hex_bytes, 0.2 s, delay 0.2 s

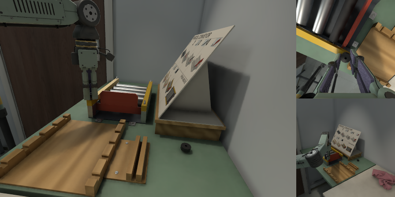R -192 179 484, 0 100 0, 39 0 -92, 25. Base. Camera 268, 3 36 93, 100 -7 0

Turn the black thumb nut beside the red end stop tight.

8008008007FE801D4ED57800800800
